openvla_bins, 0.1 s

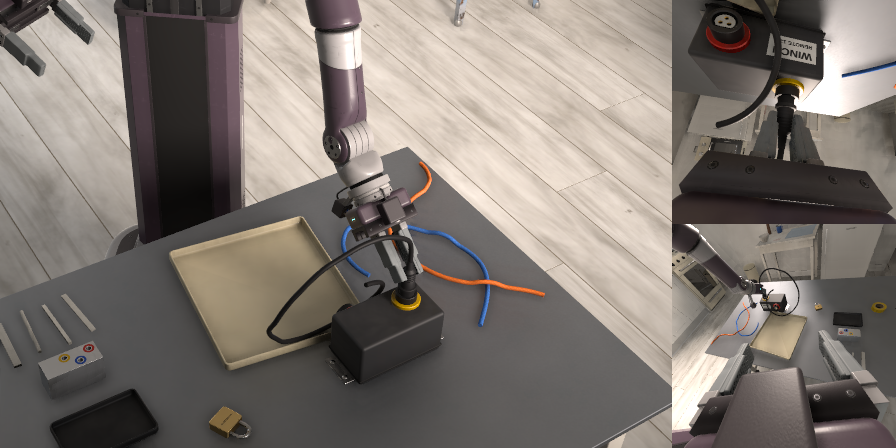R -424 -271 1735, 73 68 -6, -58 56 -59, 94. L 110 73 1753, 41 91 1, 82 -37 43, 21. Camera 1352, 4 -75 -66

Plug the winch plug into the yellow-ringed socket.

128 128 128 128 128 128 255 128 131 130 128 128 128 0
